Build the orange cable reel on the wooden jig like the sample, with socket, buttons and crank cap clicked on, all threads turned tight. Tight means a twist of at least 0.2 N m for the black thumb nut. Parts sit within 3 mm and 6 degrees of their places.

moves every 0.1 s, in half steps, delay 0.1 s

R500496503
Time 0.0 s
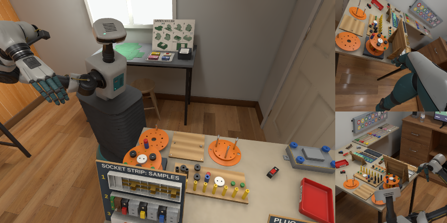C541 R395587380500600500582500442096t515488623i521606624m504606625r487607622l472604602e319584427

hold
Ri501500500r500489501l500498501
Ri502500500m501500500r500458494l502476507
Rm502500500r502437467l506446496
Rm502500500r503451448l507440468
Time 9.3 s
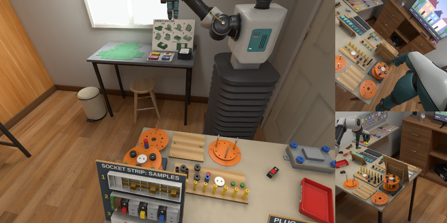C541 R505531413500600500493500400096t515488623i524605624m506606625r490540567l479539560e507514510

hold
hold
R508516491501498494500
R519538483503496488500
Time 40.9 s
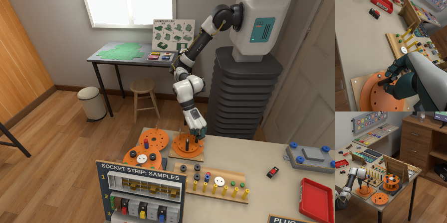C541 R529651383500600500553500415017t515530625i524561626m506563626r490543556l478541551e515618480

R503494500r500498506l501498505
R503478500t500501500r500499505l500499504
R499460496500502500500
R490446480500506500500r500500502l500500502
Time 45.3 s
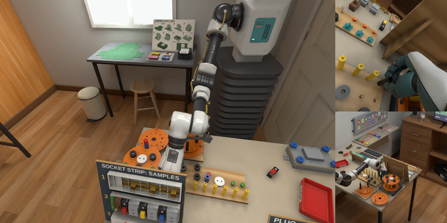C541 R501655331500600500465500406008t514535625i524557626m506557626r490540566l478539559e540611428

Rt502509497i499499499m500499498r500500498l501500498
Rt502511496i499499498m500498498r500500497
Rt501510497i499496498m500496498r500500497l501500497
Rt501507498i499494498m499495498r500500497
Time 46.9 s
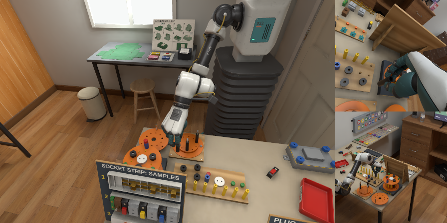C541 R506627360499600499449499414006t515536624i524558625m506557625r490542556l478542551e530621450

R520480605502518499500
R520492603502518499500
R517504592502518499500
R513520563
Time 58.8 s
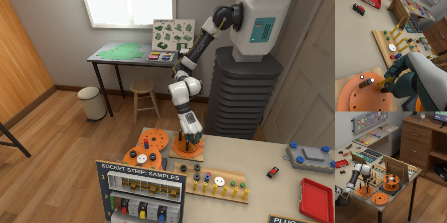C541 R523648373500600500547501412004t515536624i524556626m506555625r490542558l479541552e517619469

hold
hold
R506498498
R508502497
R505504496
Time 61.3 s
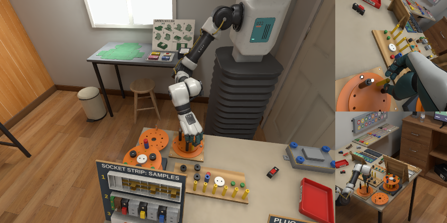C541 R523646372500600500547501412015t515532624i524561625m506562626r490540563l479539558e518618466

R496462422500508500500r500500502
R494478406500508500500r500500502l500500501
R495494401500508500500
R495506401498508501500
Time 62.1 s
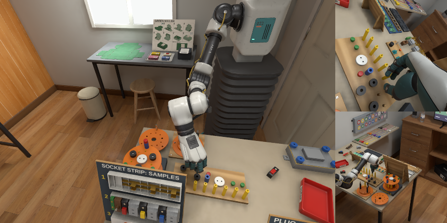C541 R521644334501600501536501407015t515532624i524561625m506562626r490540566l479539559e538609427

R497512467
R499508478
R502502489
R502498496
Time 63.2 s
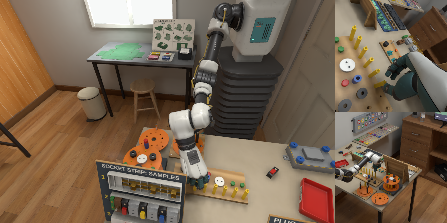C541 R520647327500600500535500406015t515532624i524561625m506562626r490540566l479539559e540605422

R502496503
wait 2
R502508503t500497500i500503500m500502499
R502518503501502502500
R504524502m500502500
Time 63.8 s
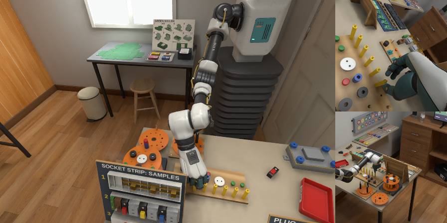C541 R520650327500600500534500406019t515530624i524564625m506563625r490540566l479539559e540605422

R503522500500500500500
R501518502
R501508502
R501502502
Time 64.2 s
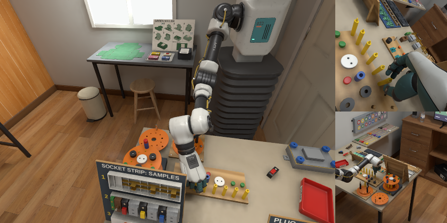C541 R520654327500600500534500406020t515529624i524564625m506564625r490540566l479539559e540605422

hold
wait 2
Rt500505500i500496500m500495500
R502498503
Ri500496500m500494500
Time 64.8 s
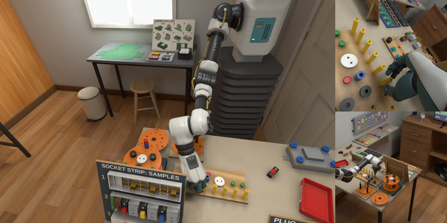C541 R520654327500600500534500406016t515531624i524562625m506562626r490540566l479539559e540605422

Rt500504500i500496500m500494500
Ri500496500m500495500
Rt500504500i500495500m500494499
Rt500499500i500495500m500499499
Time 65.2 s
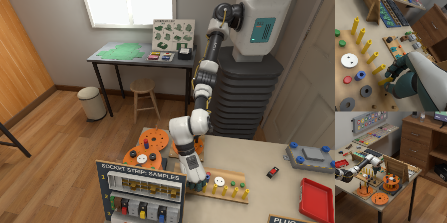C541 R520655327500600500534500406006t515535624i524557625m506555626r490540566l479539559e540605422

Ri500495500
Rt501505498i499499499m500497499
Rt501510498m500496499r500501498l500500498
Rt501507498m500497499r500500497
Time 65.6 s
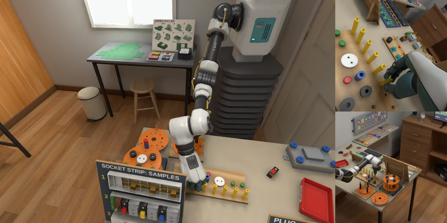C541 R520655327500600500534500406005t515535624i524555625m506554625r490540566l479539559e540605422

Rl501500497
R502492503t500506499i499496499m499497499r500500497
R502476503l501501498
R502458506i499497499r499501498l500501498
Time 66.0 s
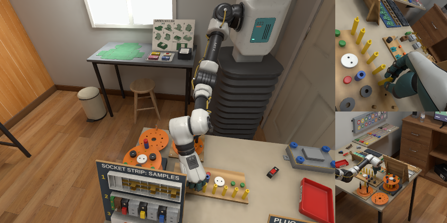C541 R520654327500600500534500406004t515536624i524556625m506554625r491540562l479539556e540606422

R506442521500494500500t500506498r499501498
R509438538500488500500
R511442554500476500500m500496498r500501498l500500499
R513448563500466500500t500507498i500496499l500501498
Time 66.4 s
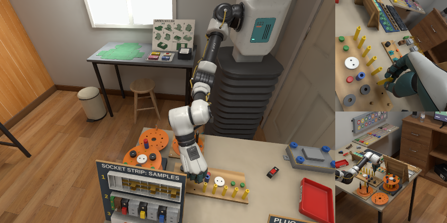C541 R521643332500600500540500408004t515536624i523557625m506554626r490541560l479540554e536609428

R514452572502462499500r500501498
R516458578502462499500t500508498m500496498r500501498l500501498
R517464585502460499500
R518470587502460499500i499496498r500501498
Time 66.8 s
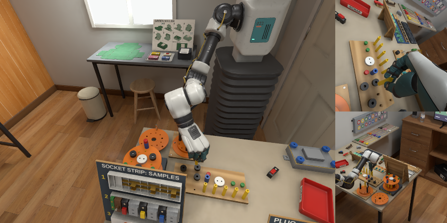C541 R523634348499600500563500422003t515537624i524556626m506554625r490542557l478542552e527612438

R519476591502460499500
R519486591502460499500
R517500582502460499500
R516516571500464497500
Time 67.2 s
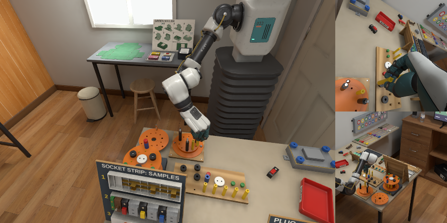C541 R526630367499600500583501444003t515537625i524556625m506554625r490543556l478542551e516612451

R511546554500476497500
R508570537
R506572521502498499500t499506498i499497499
R503554508t499505498r500500501
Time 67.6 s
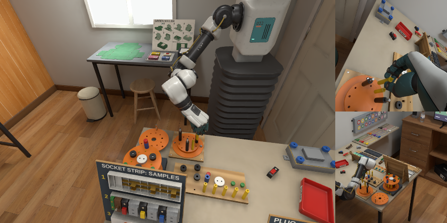C541 R527642377500600500590500456003t515537625i524556625m506554625r490543556l478542551e515615461

R503528500l501499501
Rm500497498r500499502
hold
hold
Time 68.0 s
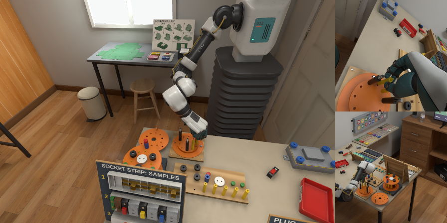C541 R528647377500600500590500456004t515536624i524556625m506553625r490542558l479541552e516616461

hold
hold
R502496499
hold
hold
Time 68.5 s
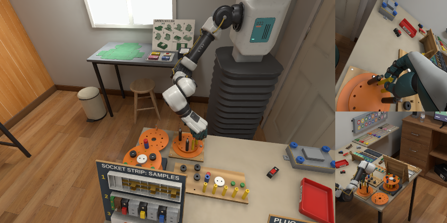C541 R528647377500600500590500456004t515536624i524556625m506554625r490542558l479541552e516616461

hold
R502500499
R500504497
R500504500
R501504502
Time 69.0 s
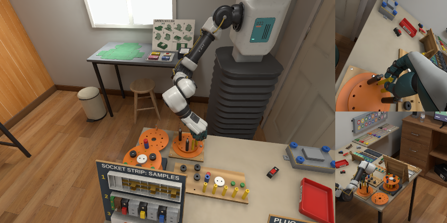C541 R527648376500600500590500456004t515536624i524556625m506554625r490542558l479541552e517616460

R501506502
R503508500
R504510502
R505508504
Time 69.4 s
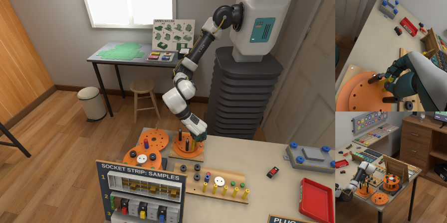C541 R527651376500600500590500456004t515536624i524556625m506554625r490542558l479541552e518617461

R504504502
hold
hold
hold
Rt499503499i500499500m500498499
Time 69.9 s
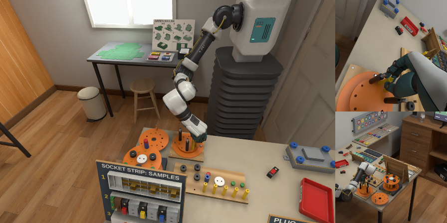C541 R528652376500600500590500456004t515536624i524556625m506554625r490542558l479541552e518617461

R501494502t501500500i500499500m500499500
Rt500498500i500502500m500502500
Rt500496500i500504500m500504500
hold
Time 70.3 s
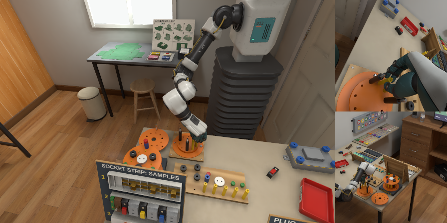C541 R528651377500600500590500456008t515534624i524558625m506556625r490542558l479541552e518617461

Rt500499500m500505500r500500501l500500501
Rr500499504l500499504
Ri500501500m500503500r500499504l500499503
R502486499r500500504l500500503
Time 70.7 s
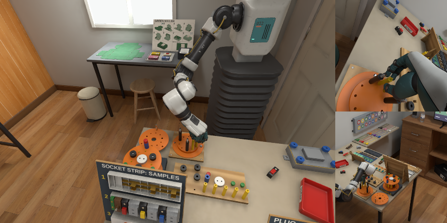C541 R528651377500600500590500456013t515533624i524560625m506561625r490541561l478540556e518617461

R504466495r500500503l500500502
R503450488500504500500
R503448478500512500500r500500502l500500502
R503452470500522500500r500500502
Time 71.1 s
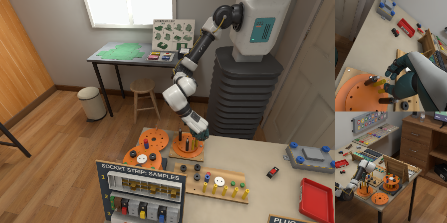C541 R528643374500600500588500452014t515533624i524561625m506561625r490541564l478540558e517615458

R501456469500532500500
R502458466498538501500r500499501l501499501
R502456463498540501500
R504456462501538502500
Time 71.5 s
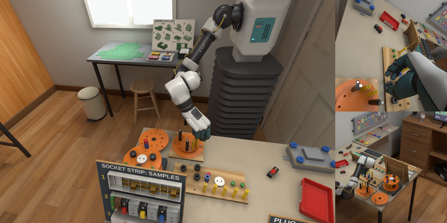C541 R528634366500600500572500431014t515533624i524561625m506561625r490540566l479539559e519615454

R504456459501538502500
R503460458500538500500
R502468456498538501500
R503476458498538501500
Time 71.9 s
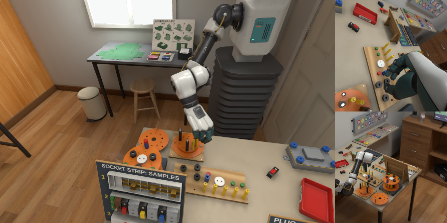C541 R528627357500600500550500414014t515533624i524561625m506561625r490540566l479539559e526616445

R504484459500540500500
R503494460501540502500
R501504459500538503500
R503512458498538501500
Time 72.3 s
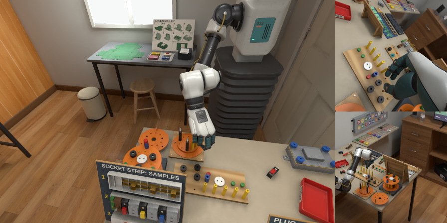C541 R528626348500600501523501403014t515533624i524561625m506561625r490540566l479539559e537617437

R504522459498538501500
R503528460500538503500
R503538460500538503500
R503540460498538501500
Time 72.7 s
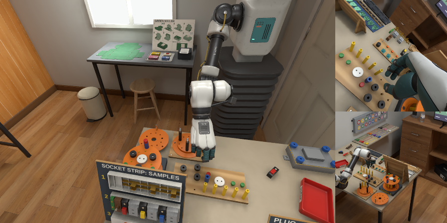C541 R528632338500600501495501400014t515533624i524561625m506561625r490540566l479539559e548617431

R504542462498540501500
R502538466500540503500
R503534470500538503500
R502528473500534500500
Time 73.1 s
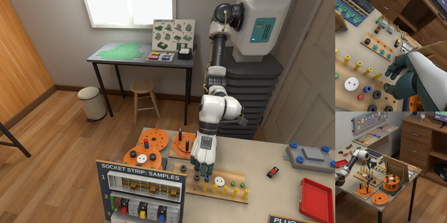C541 R529641331500600501466500406014t515533624i524561625m506561625r490540566l479539559e557615427

R501524479500526500500
R501520482498518501500
R502520483
R503512488
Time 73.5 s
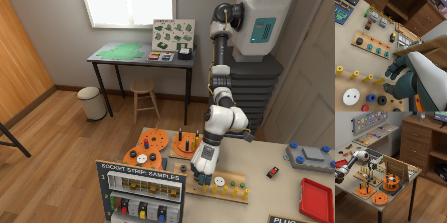C541 R529646326500600500453500412014t515533624i524561625m506561625r490540566l479539559e559612424

hold
hold
hold
hold
R501508502t500497500i500503500m500503500
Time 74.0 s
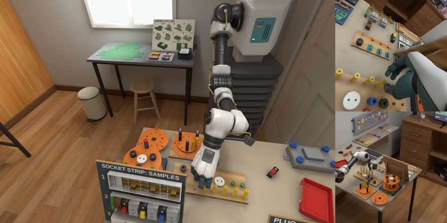C541 R529647325500600500453500411014t515533624i524561625m506561625r490540566l479539559e560612423

R501520502
R501526504
R502522503
R501518502
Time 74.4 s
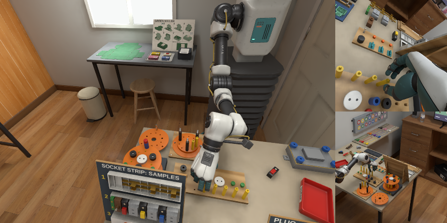C541 R529653325500600500454500411019t515530624i524564625m506564625r490540566l479539559e560613424

R503508500
R501502502
hold
hold
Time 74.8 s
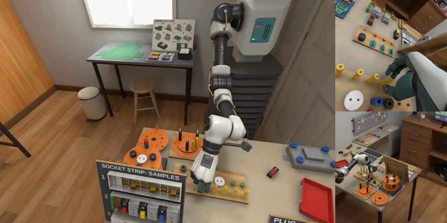C541 R529654325500600500454500411020t515530624i524564625m506564625r490540566l479539559e560613424

hold
Rt500506500i500495500m500496500
R501498502
Rt500505500i499495500m500495500
Rt500505500i499495500m500495500
R504496502t500504500i500495500m500495500
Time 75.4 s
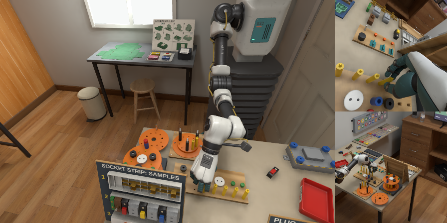C541 R528655325500600500454500411009t515535624i524559626m506559625r490540566l479539559e560613424

Rt500501500i500494500m500495500
Rt500503499i500498499m500499499
Rt501508497i499498498m500499498r500500498l500500499
Rt501512496i499498498m500498498r500500497l500500497
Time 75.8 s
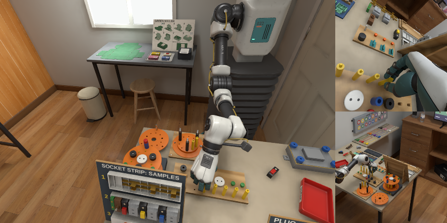C541 R529655325500600500453500411005t515536625i524555626m506556625r490540566l479539559e560613424

R501496502t501510497i499496499r500500497l501500497
Rt501507498m500496499r500500497
Ri499494498r500500497l501501498
R501492502r500500497l500500498
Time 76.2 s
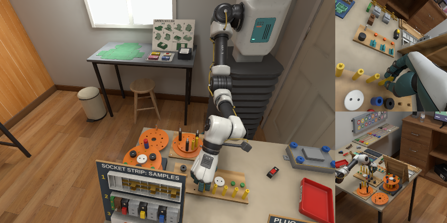C541 R529655325500600500454500411004t515538624i524556626m507557625r490540562l479539556e560613424

R501478502
R501460504500502500500t501508497i499496498r500500497l500500498
R502444519501508502500
R499436536502516503500
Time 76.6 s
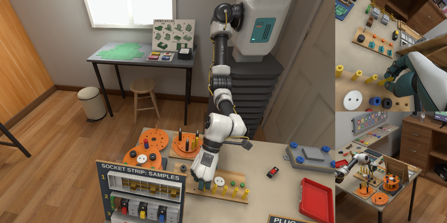C541 R528649326500600500452500412004t515538624i524556625m507557625r491540559l479539554e560613424

R498446557505524504500t501508498r499501498l500501498
R496458574505532504500
R496466584505536504500
R497468585504538505500m499496498r500502499l500501499
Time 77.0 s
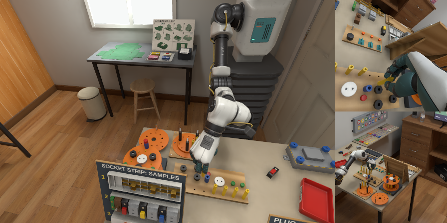C541 R527639338498600503436501423004t515538624i524556625m507557625r490541557l479540552e562618430

R497470585502538503500
R499472584501538502500
R500470586500538500500
R501472584500536500500
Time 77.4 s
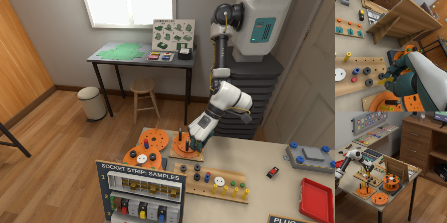C541 R526633356497600504418500443003t515538624i524556625m506556625r490542556l478541551e566623437

R503474586500536500500
R504476588498538501500
R505478586497538500500
R507484582496536498500
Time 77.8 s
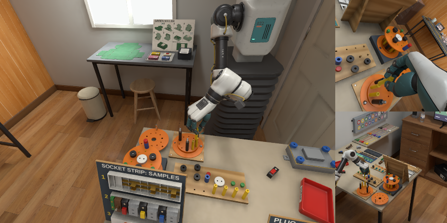C541 R526628374498600502405499467003t515538624i524556625m506556625r490542556l478541551e568627444

R506510571496532498500
R506540558499526498500
R505568536500516500500
R503578518
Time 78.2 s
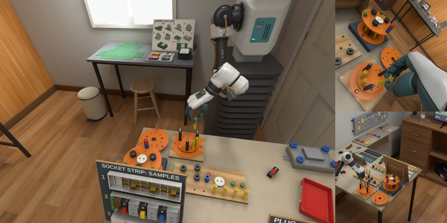C541 R527633388500600500401500488003t515538624i524556625m506556625r490542556l478541551e570631455

R502570506
R503552500
R502526499
R503508500
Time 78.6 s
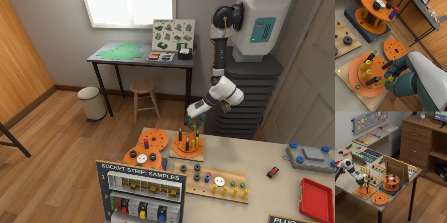C541 R527647389500600500401500489003t515538624i524556625m506556625r490542556l478541551e571633461

hold
hold
R502498503
R502500503
